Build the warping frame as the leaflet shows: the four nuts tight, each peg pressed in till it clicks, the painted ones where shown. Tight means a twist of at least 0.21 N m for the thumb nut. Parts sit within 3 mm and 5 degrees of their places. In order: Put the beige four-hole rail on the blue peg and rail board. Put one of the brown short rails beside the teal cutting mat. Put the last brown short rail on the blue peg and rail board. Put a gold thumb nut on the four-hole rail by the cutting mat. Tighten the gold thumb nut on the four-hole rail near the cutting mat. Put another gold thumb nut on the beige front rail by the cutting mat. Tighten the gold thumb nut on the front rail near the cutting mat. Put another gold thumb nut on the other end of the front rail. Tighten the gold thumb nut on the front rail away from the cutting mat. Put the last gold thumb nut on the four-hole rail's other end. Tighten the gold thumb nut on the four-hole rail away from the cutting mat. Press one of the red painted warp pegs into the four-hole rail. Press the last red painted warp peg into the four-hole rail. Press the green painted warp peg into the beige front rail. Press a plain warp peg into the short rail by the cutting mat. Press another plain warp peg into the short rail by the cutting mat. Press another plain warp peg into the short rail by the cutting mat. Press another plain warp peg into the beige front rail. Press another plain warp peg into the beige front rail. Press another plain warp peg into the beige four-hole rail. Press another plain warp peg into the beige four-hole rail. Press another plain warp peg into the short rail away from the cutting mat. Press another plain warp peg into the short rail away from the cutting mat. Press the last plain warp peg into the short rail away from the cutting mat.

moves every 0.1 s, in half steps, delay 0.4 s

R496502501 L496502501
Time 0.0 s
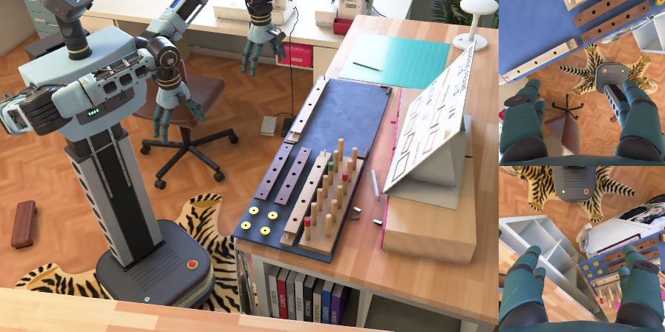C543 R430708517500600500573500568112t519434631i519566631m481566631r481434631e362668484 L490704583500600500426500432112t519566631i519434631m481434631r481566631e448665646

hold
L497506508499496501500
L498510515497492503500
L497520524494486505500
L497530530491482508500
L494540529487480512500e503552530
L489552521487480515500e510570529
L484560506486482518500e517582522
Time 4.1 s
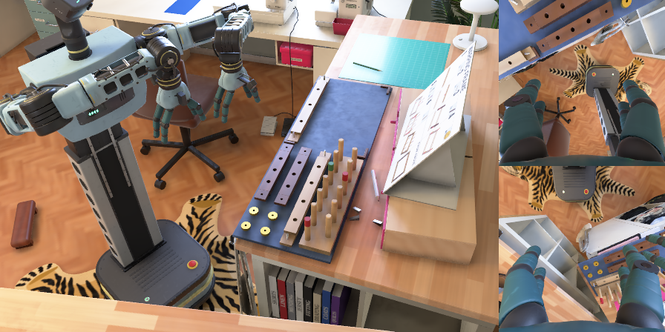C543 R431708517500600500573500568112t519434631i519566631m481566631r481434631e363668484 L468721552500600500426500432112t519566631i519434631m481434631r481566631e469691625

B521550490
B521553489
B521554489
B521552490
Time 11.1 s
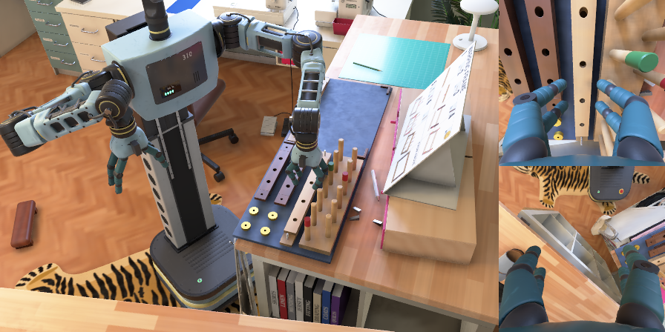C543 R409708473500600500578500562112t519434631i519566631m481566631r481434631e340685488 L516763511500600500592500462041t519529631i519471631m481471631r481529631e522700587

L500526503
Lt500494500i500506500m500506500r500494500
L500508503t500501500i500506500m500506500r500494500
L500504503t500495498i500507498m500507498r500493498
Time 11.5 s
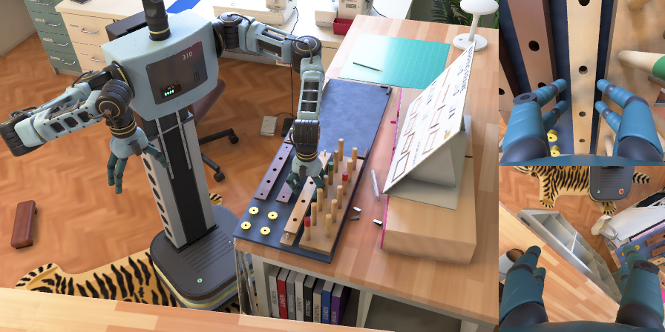C543 R409708473500600500578500562112t519434631i519566631m481566631r481434631e340685488 L516772511500600500592500462041t519528631i519471631m481471631r481529631e521705586

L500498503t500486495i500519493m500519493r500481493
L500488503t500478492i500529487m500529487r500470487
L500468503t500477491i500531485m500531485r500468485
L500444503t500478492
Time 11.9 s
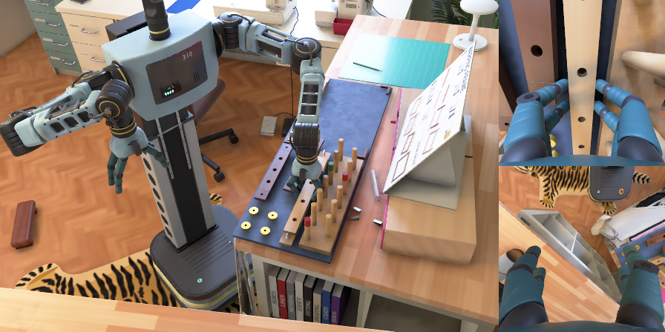C543 R409708473500600500578500562112t519434631i519566631m481566631r481434631e340685488 L516774511500600500592500462033t519525632i519476632m481476632r481525632e521706586

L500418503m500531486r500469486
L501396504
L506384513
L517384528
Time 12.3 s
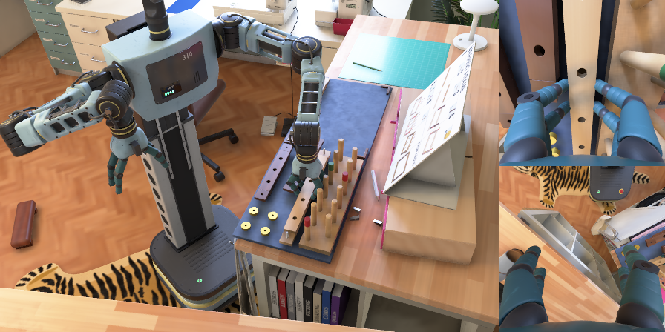C543 R409708473500600500578500562112t519434631i519566631m481566631r481434631e340685488 L516773511500600500592500462030t519523630i519477631m481477631r481523631e521705586

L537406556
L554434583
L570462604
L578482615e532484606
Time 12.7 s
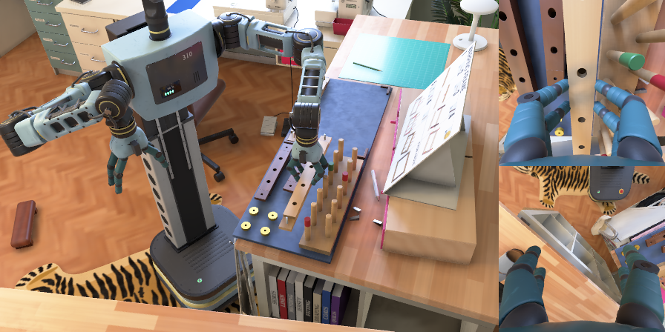C543 R409708473500600500578500562112t519434631i519566631m481566631r481434631e340685488 L517755511500600500592499462030t519523630i519477631m481477631r481523631e523699588

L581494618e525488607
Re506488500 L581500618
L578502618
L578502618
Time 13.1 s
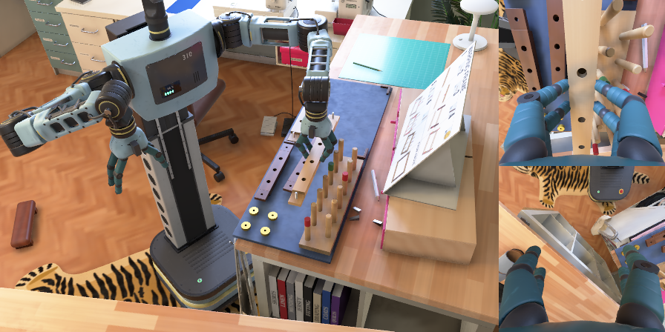C543 R409708473500600500578500562112t519434631i519566631m481566631r481434631e340685488 L525745524501600499592499462030t519523630i519477631m481477631r481523631e528694599

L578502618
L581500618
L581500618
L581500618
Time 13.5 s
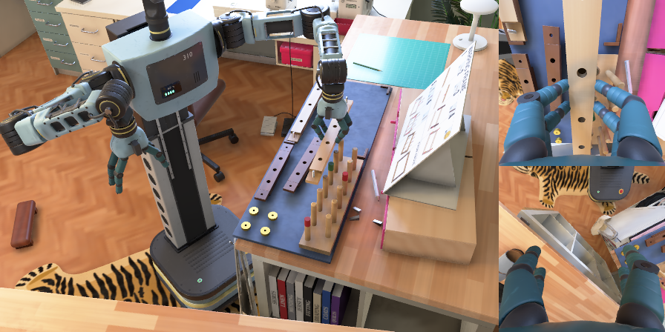C543 R409708473500600500578500562112t519434631i519566631m481566631r481434631e340685488 L537744540500600499592499462030t519523630i519477631m481477631r481523631e531693617

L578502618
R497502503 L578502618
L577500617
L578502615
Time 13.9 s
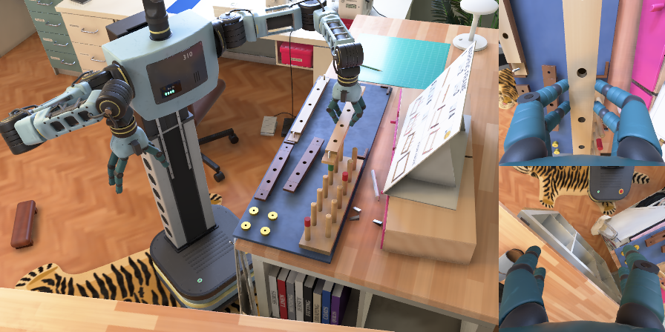C543 R409708473500600500578500562112t519434631i519566631m481566631r481434631e340684488 L551744561500600499592500462030t519523630i519477631m481477631r481523631e531695633

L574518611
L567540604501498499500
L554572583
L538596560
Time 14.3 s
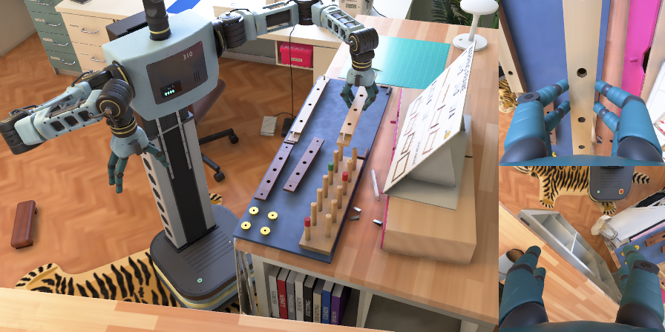C543 R409708473500600500578500562112t519434631i519566631m481566631r481434631e340684488 L564744580500600499592500462030t519523630i519477631m481477631r481523631e527696646

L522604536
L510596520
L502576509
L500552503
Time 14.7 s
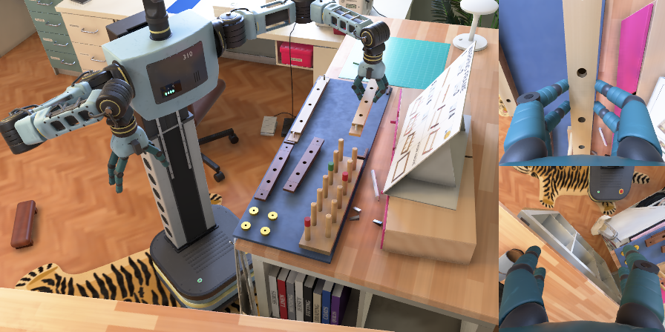C543 R410708473500600500578500562112t519434631i519566631m481566631r481434631e340684488 L575752595500600500593500462030t519523630i519477631m481477631r481523631e524698652

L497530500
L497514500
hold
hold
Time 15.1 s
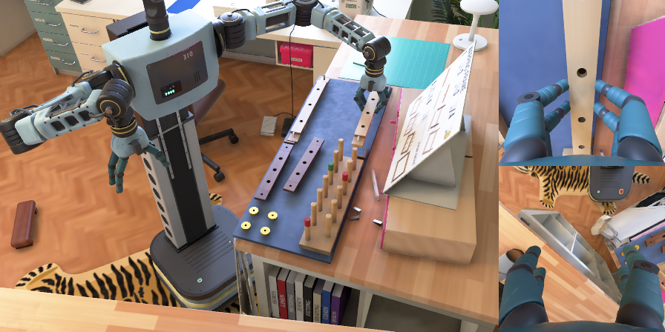C543 R410708473500600500578500562112t519434631i519566631m481566631r481434631e340684488 L578766599500600500593500462030t519523630i519477631m481477631r481523631e524700653

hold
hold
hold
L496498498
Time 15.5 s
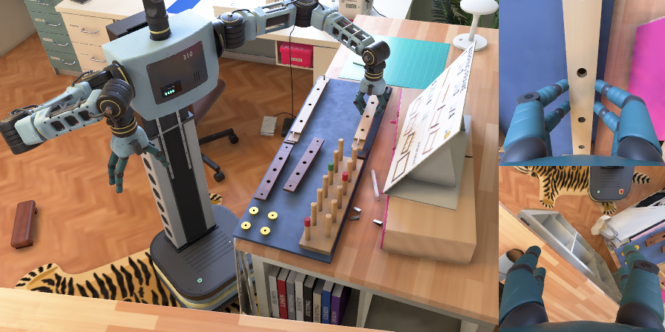C543 R410708473500600500578500562112t519434631i519566631m481566631r481434631e340684488 L578769599500600500593500462030t519523630i519477631m481477631r481523631e524700652

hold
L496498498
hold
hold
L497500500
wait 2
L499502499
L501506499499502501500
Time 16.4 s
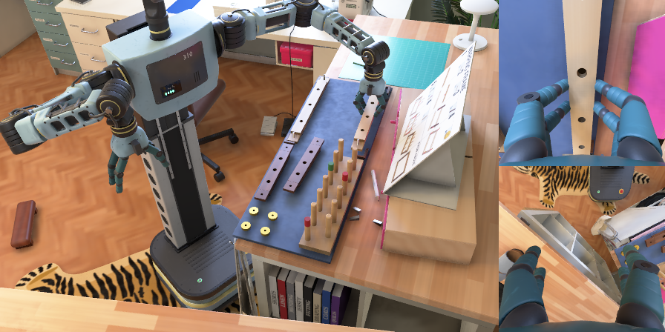C543 R410708473500600500578500562112t519434631i519566631m481566631r481434631e340684488 L577769598500600500593500462030t519523630i519477631m481477631r481523631e524700652

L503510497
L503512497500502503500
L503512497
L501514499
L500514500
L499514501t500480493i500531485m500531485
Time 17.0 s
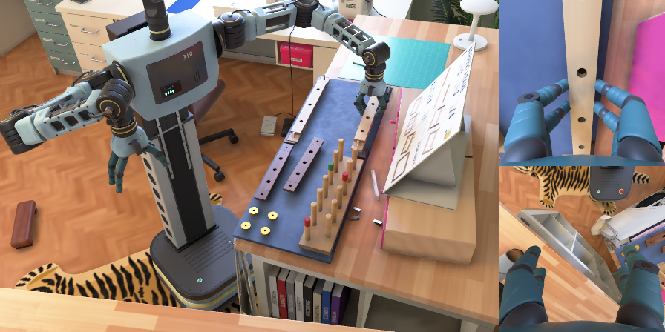C543 R410708473500600500578500562112t519434631i519566631m481566631r481434631e340684488 L578770598499600500592500462030t519523630i519477631m481477631r481523631e525701651

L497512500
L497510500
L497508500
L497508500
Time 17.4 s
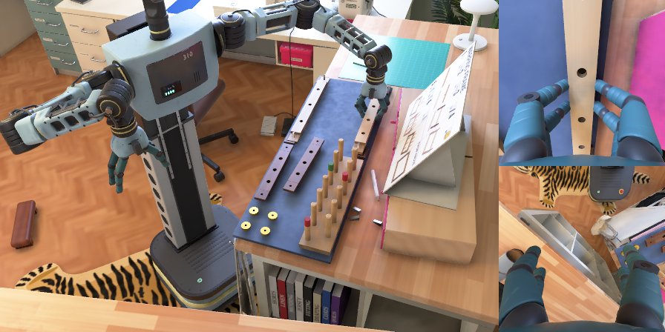C543 R410708473500600500578500562112t519434631i519566631m481566631r481434631e340684488 L578772598499600500592501461030t519523630i519477631m481477631r481523631e525701650

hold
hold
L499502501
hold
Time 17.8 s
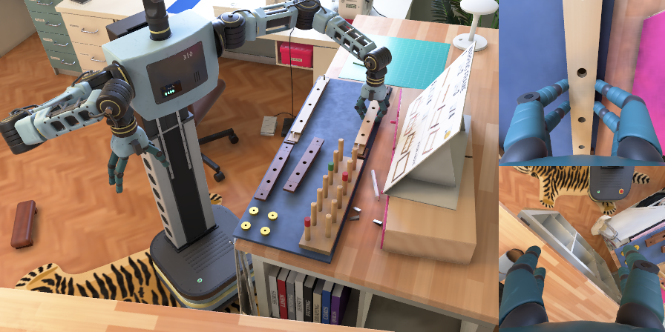C543 R410708473500600500578500562112t519434631i519566631m481566631r481434631e340684488 L578774598499600500592501461030t519523630i519477631m481477631r481523631e526702649

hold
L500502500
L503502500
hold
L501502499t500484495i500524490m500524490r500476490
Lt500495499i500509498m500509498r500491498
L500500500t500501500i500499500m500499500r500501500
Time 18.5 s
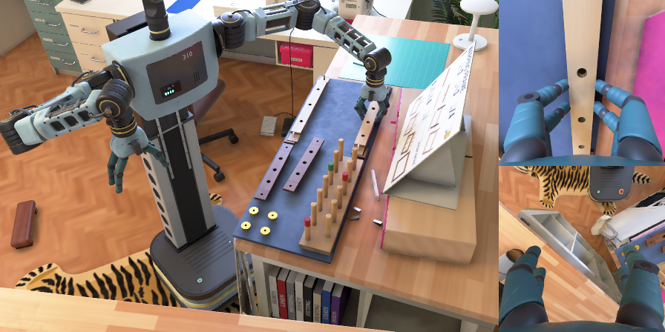C543 R409708473500600500578500562112t519434631i519566631m481566631r481434631e340684488 L578774598499600500592501461030t519523630i519477631m481477631r481523631e526702649

L500496500t500503500i500497500m500497500r500503500
L500490500t500505500i500496500m500496500r500505500
L499476501t500506500i500495500m500495500r500506500
L493462498t500504500r500504500
L468460486500502500500i500498500
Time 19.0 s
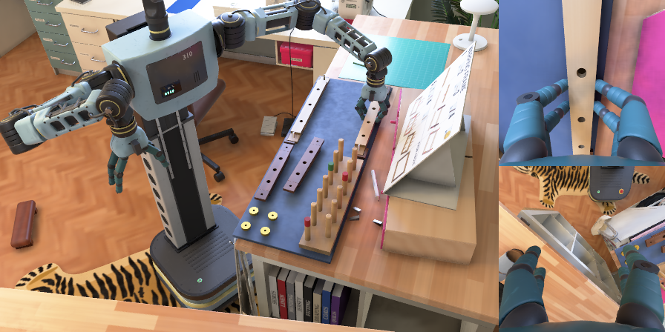C543 R409708473500600500578500562112t519434631i519566631m481566631r481434631e340684488 L579774598499600500592501461032t519524631i519475631m481476631r481524631e526702649

L438466470m500499500
L410478455500504500500
L391486443
L383494437500504500500
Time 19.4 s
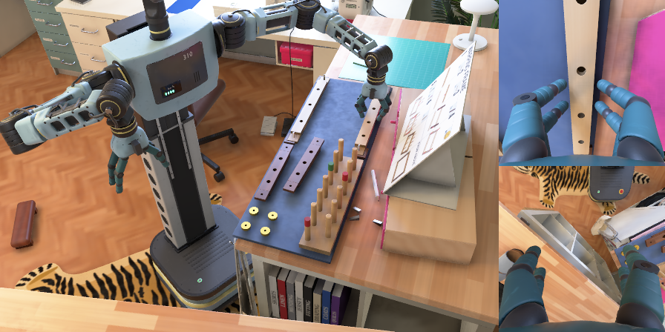C543 R410708473500600500578500562112t519434631i519566631m481566631r481434631e340684488 L579771597499600500592501461043t519530631i519471631m481471631r481529631e526701650

L380498431
Re507494499 L383502425e511492479
L388502418500504500500
L392502411
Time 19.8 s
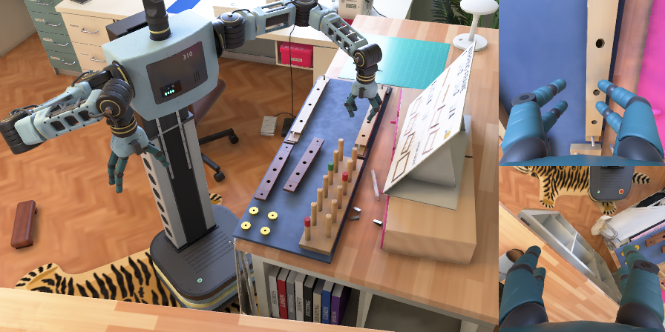C543 R409708473500600500578500562112t519434631i519566631m481566631r481434631e340684488 L569767592499600500592501460044t519530631i519470631m481470631r481530631e524700653

L397502407499504501500
L400502402499504501500
L403502399
L409502397
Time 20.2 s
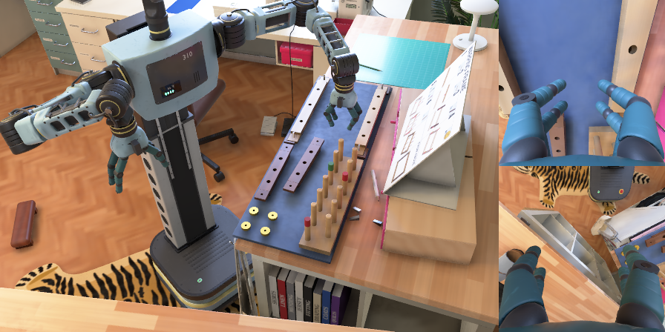C543 R409708473500600500578500562112t519434631i519566631m481566631r481434631e340684488 L551766581500600500591500459044t519530631i519470631m481470631r481530631e525700651

L413502398499502501500
L424502404499504501500
L434502419
L451502437e500492429
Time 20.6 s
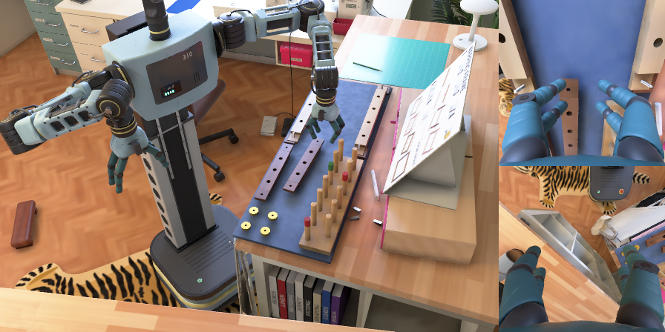C543 R409708473500600500578500562112t519434631i519566631m481566631r481434631e340684488 L533766564500600500590500457044t519530631i519470631m481470631r481530631e529700639

L465500456
L480500475
hold
hold
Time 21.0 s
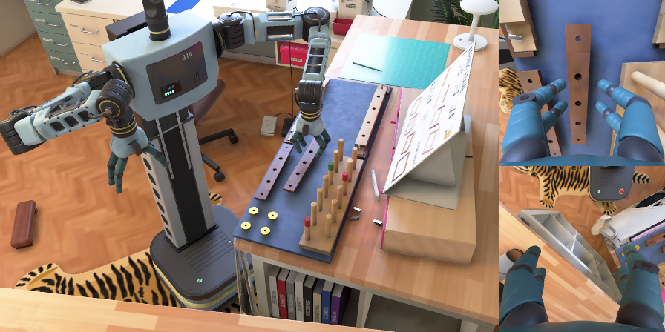C543 R409708473500600500578500562112t519434631i519566631m481566631r481434631e340684488 L521766548500600500589500455044t519530631i519470631m481470631r481530631e532701622

hold
hold
hold
hold
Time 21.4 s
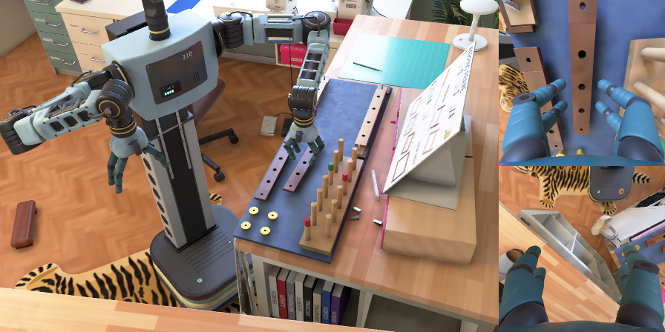C543 R409708473500600500578500562112t519434631i519566631m481566631r481434631e340684488 L516766542500600500589500455044t519530631i519470631m481470631r481530631e531700616

L501504504
hold
hold
hold
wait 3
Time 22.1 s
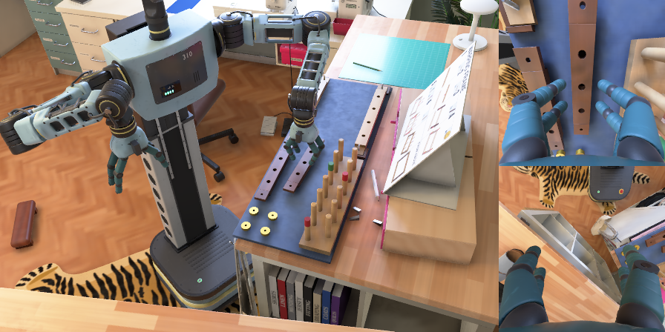C543 R409708473500600500578500562112t519434631i519566631m481566631r481434631e340684488 L516766542500600500589500455044t519530631i519470631m481470631r481530631e531700616

hold
L500512503
L500522503501500499500
L500534503
L500538503
L500534503
L500528503t500495500i500505500m500505500r500495500
L499520501t500490500
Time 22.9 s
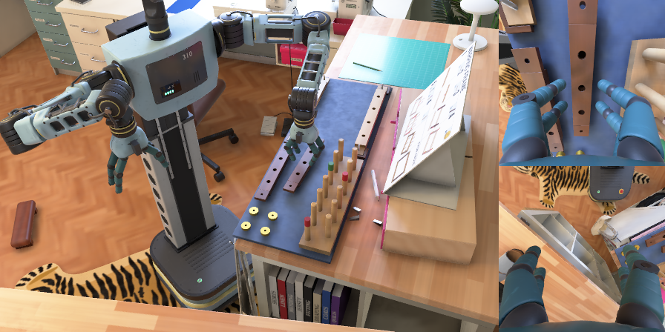C543 R409708473500600500578500562112t519434631i519566631m481566631r481434631e340684488 L516768542500600500589500455044t519530631i519470631m481470631r481530631e531701616

L499514501t500496500i500505500m500505500r500495500
Lt500496500i500505500m500505500r500495500
Lt500502500i500501500m500501500r500495500
L500498503t500499500i500501500m500501500r500499500
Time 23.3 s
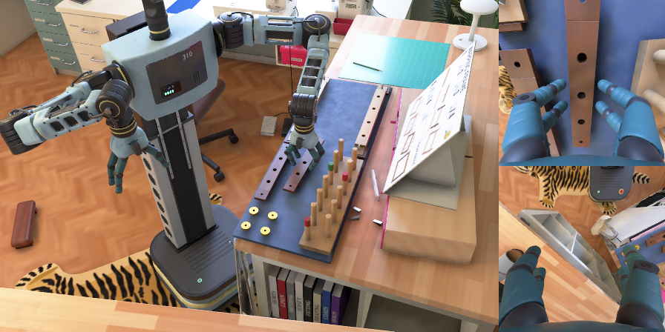C543 R409708473500600500578500562112t519434631i519566631m481566631r481434631e340684488 L517773542500600501589500455042t519529631i519471631m481471631r481529631e531703615

L501488504500502500500t500493498i500511497m500511497r500490497
L511468517500510500500t500486496i500521493m500521493r500480493
L524452532500520500500t500483494i500527489m500528489r500474489
L545450559500532500500m500526490
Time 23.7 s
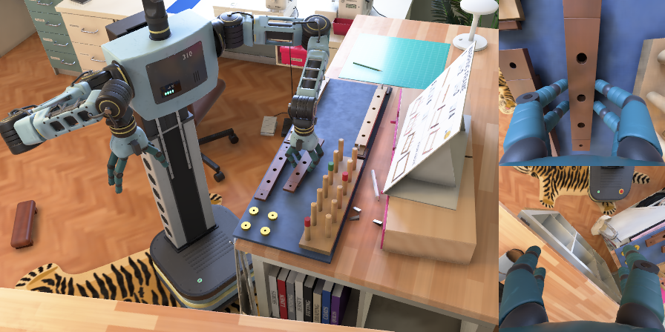C543 R409708473500600500578500562112t519434631i519566631m481566631r481434631e340684488 L516774542500600501589500455034t519524631i519475631m481475631r481524631e531703615

L561458582500544500500
L575470600500546500500r500475490
L580482608500544500500
L583492611500544500500
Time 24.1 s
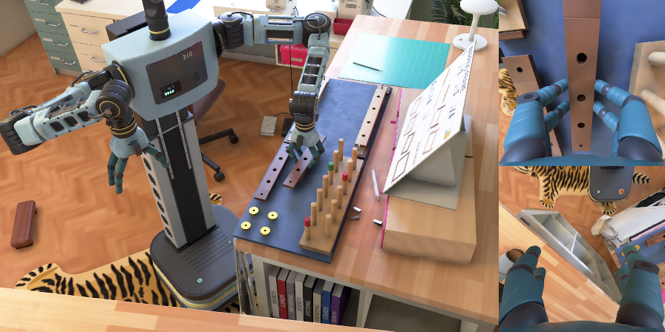C543 R409708473500600500578500562112t519434631i519566631m481566631r481434631e340684488 L518770544500600500587500451030t519523630i519476631m481476631r481523631e531702618

L583498611501546499500
L580500614501548499500
L577502617501548499500
L572502618501550499500
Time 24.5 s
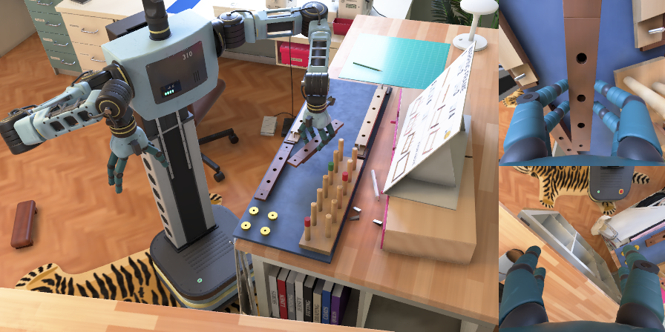C543 R409708473500600500578500562112t519434631i519566631m481566631r481434631e340684488 L529764558500600500573500432030t519522630i519476631m481476631r481523630e530700634

L569502621501550499500
L565500622501552499500
L561500626501552499500e449500568
L556500627501552499500e447504564
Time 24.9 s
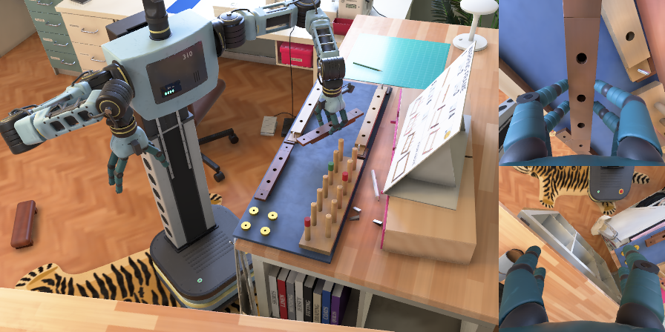C543 R409708473500600500578500562112t519434631i519566631m481566631r481434631e340684488 L542764576500600500553500415030t519522630i519476631m481476631r481523630e525699650

L552502628500550500500e448506558
L548502630500548500500e448504553
L543502631501544499500e450504546
L542502632501540499500e456502540
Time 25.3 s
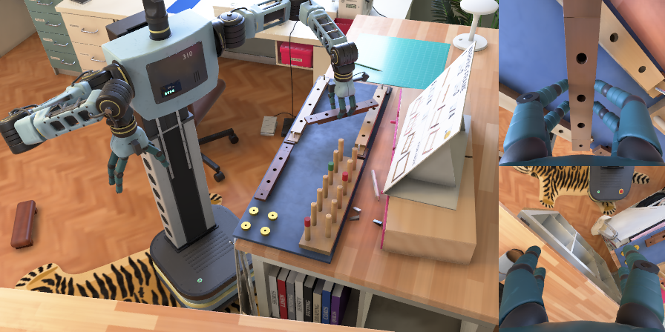C543 R409708473500600500578500562112t519434631i519566631m481566631r481434631e340684488 L553764596500600500527500404030t519522630i519476631m481476631r481523630e518699663

L541504631501538499500e462500532
L537506623501538499500e469500525
L532508609501540499500e472502520
L524512586501540499500
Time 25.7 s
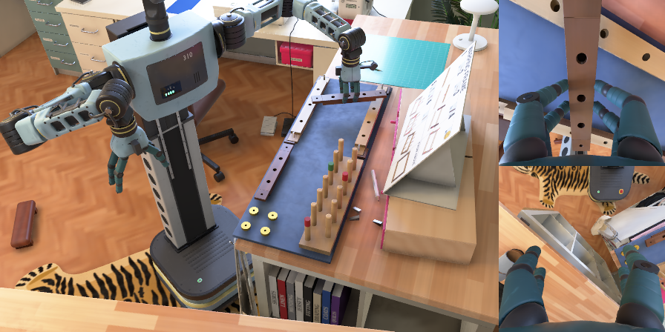C543 R410708473500600500578500562112t519434631i519566631m481566631r481434631e340685488 L562764616500600499500499400030t519522630i519476631m481476631r481523630e509700672

L518514562501538499500
L510510537501528499500
L503506519
hold
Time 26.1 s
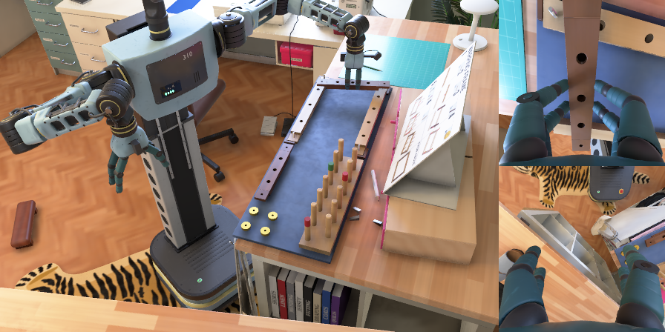C543 R410708473500600500578500562112t519434631i519566631m481566631r481434631e340685488 L568765636500600499479499402030t519522630i519476631m481476631r481522630e504700677

hold
hold
hold
hold
